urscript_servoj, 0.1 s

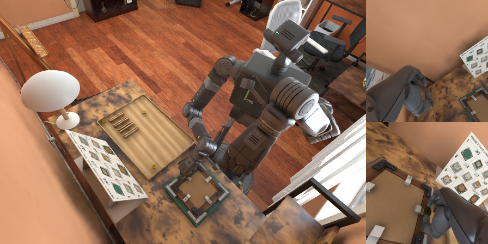R joints 23 16 -40 107 -7 -95 61, 456 -127 51, 0 1 -100, 92 -39 0, 11, tips 14 29 107, 18 63 108, 7 45 63, -10 43 56, -22 42 51. L joints 121 -1 -56 32 65 -98 18, 581 35 620, 0 0 -100, -97 25 0, 6, tips 17 -32 106, 18 -62 108, 6 -43 74, -10 -41 66, -22 -39 59. Torso joints 319. Base. Camera 893 35 1145, -53 -27 -81, -56 82 8
servoj([0.3945, 0.2823, -0.6931, 1.8751, -0.1135, -1.6647, 1.0584]) # right
rq_move(227) # right
set_thumb([0.014, 0.029, 0.107]) # right
set_index([0.018, 0.063, 0.108]) # right
set_middle([0.007, 0.045, 0.063]) # right
set_ring([-0.010, 0.043, 0.056]) # right
set_little([-0.022, 0.042, 0.051]) # right
servoj([2.1188, -0.0182, -0.9735, 0.5667, 1.1294, -1.7122, 0.3085]) # left
rq_move(240) # left
set_thumb([0.017, -0.032, 0.106]) # left
set_index([0.018, -0.062, 0.108]) # left
set_middle([0.006, -0.043, 0.074]) # left
set_ring([-0.010, -0.041, 0.066]) # left
set_little([-0.022, -0.039, 0.059]) # left
set_torso([0.319])
set_base([0.000, 0.000, 0.0000])

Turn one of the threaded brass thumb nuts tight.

servoj([0.3933, 0.2813, -0.6932, 1.8727, -0.1149, -1.6639, 1.0603]) # right
rq_move(220) # right
set_thumb([0.014, 0.027, 0.107]) # right
set_index([0.018, 0.065, 0.108]) # right
set_middle([0.007, 0.044, 0.064]) # right
set_ring([-0.011, 0.043, 0.056]) # right
set_little([-0.022, 0.042, 0.050]) # right
servoj([2.1192, -0.0189, -0.9736, 0.5650, 1.1293, -1.7117, 0.3077]) # left
set_thumb([0.017, -0.032, 0.107]) # left
set_index([0.017, -0.062, 0.108]) # left
set_little([-0.021, -0.039, 0.059]) # left
set_base([0.000, 0.000, 0.0002])
